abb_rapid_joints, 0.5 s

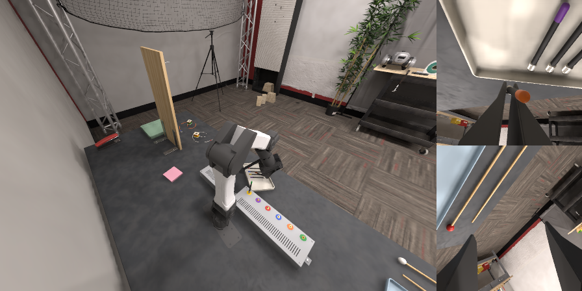R joints -9 -27 125 35 81 30, 363 -298 176, 74 4 -67, 37 81 46, 75. L joints -14 -2 124 38 66 -47, 365 333 48, 40 -33 -86, 61 79 -2, 8. Camera -112 70 656, 44 63 -64, 82 -57 0
T_ROB_R: MoveAbsJ [-8.8,-27.2,125.0,35.1,81.1,30.2], vmax, fine, tool0;
T_ROB_R: g_MoveTo 75.0;
T_ROB_L: MoveAbsJ [-13.8,-1.6,124.3,37.6,65.7,-46.9], vmax, fine, tool0;
T_ROB_L: g_MoveTo 7.8;

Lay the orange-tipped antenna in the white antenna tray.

T_ROB_L: MoveAbsJ [-13.8,-1.3,125.7,35.4,65.4,-46.6], vmax, fine, tool0;
T_ROB_L: g_MoveTo 0.0;
